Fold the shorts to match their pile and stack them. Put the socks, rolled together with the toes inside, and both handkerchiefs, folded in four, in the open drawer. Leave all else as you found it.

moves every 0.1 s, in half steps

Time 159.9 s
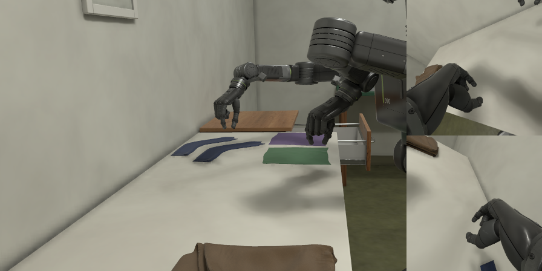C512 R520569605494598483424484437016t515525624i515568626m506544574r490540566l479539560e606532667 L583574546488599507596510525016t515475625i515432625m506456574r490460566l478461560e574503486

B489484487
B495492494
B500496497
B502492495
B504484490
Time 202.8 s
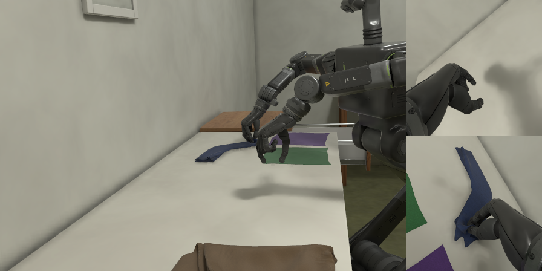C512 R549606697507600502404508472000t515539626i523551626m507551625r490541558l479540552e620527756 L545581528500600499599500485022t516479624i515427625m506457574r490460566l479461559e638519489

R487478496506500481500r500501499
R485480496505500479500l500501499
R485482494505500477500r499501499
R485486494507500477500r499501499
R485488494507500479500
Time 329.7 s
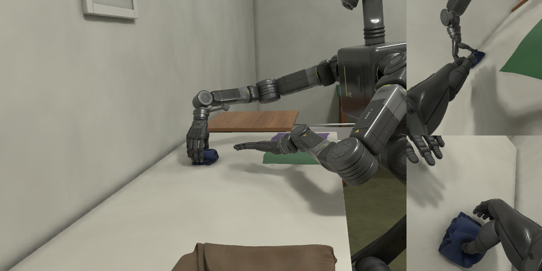C512 R493603634504599510470511405076t515501624i521593625m504593626r487593622l473593608e567550682 L542608600458587524565548440030t555396574i526356597m504347602r482355597l460377585e590577495

R496498480498502500500
R495498478498502500500
R495498478
R498498480
R496496482498500502500
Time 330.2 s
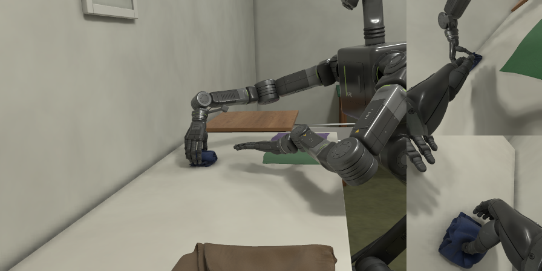C512 R491603628504600508469509405077t515501624i521593625m504593626r487593622l473593608e565551679 L542608599458587524565548440030t555396574i526356597m504347602r482355597l460377585e590577495

R496498482t500501501
R496498482
hold
hold
hold
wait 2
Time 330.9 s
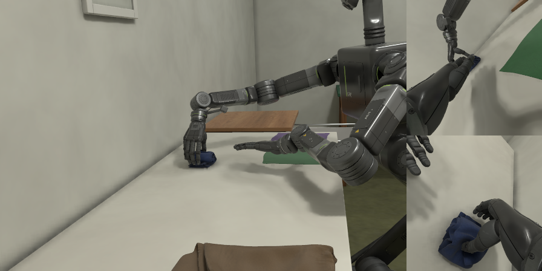C512 R490603626503600508469508405076t515501625i521593625m504593626r487593622l473593608e564551677 L542608600458587524565548440030t555396574i526356597m504347602r482355597l460377585e590577495

Rt501501499
R502496498t501496499i500505500m500505499r500505500l500505498
R502490500t501488499i500507501m500510500r500510500l500508496
R502482500t500483497i500512499m500513500l499510495
R502476500t500488498r501507500
R504474500t500496499r500506500l499506497
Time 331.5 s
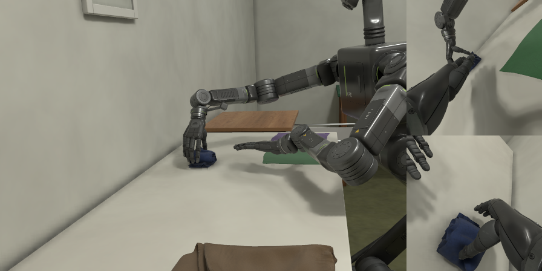C512 R490601626503600508469508405096t516487622i521603625m503605626r487603622l472601604e564550677 L542608599458587524565548440030t555396574i526356597m504347602r482355597l460377585e590577495

R504474501t500501500r500504500
R504476503500502500500t500502501
R505476505
R507476507498500500500
R508480513e506488517
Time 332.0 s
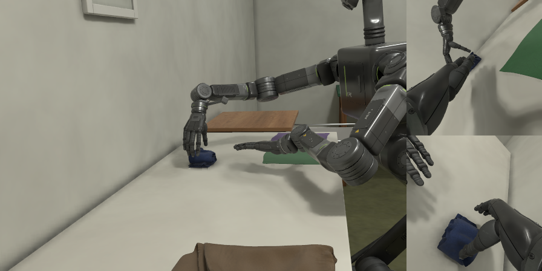C512 R491594627503600507468507405096t515487623i521604625m503606626r487607622l472604602e564548680 L542608599458587524565548440030t555396574i526356597m504347602r482355597l460377585e590577495

R510482517498500500500
R510484517
R510490515
R507494507
hold
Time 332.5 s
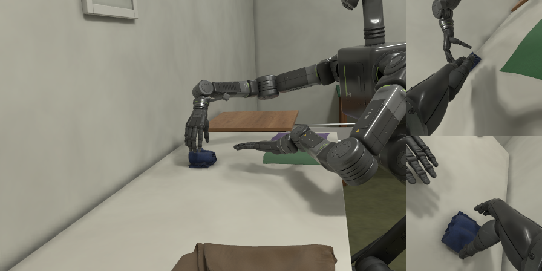C512 R493592631502600506468507405096t515488623i521604625m503606626r487607622l472604602e566546684 L542608600458587524564548440030t555396574i526356597m504347602r482355597l460377585e590577495

hold
hold
R502504498
R502510498
R500516496498500502500
R500516496
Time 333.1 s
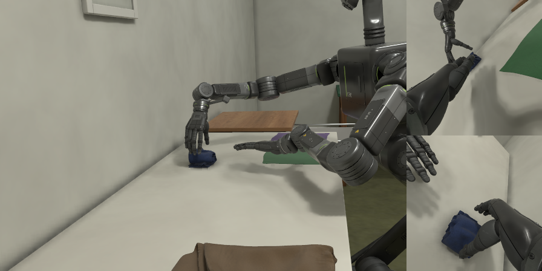C512 R493594631502600506468506405096t515488623i521604625m503606626r487607622l472604602e566547684 L542608599458587524565548440030t555396574i526356597m504347602r482355597l460377585e590577495

R500518496
R501520496
R501522496
R502520498
R502520498
